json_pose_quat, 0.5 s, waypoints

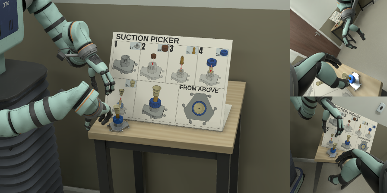R 474 -114 99, -38 17 -91, 41 91 0, 40, tips 13 13 104, 20 65 105, 5 66 105. L 434 24 145, 8 -1 -100, -94 33 -8, 45, tips 13 -10 105, 20 -68 105, 6 -68 105. Base. Camera 1105 -1227 827, -34 82 -45, 93 36 -5
{"right": {"position": [0.474, -0.114, 0.099], "rotation": [0.210, -0.204, -0.955, -0.047], "gripper": 0.040, "thumb": [0.013, 0.013, 0.104], "index": [0.020, 0.065, 0.105], "middle": [0.005, 0.066, 0.105]}, "left": {"position": [0.434, 0.024, 0.145], "rotation": [0.029, -0.577, 0.816, -0.029], "gripper": 0.045, "thumb": [0.013, -0.010, 0.105], "index": [0.020, -0.068, 0.105], "middle": [0.006, -0.068, 0.105]}, "base": [0.000, 0.000, 0.000]}

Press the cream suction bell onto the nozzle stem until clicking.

{"done": true}
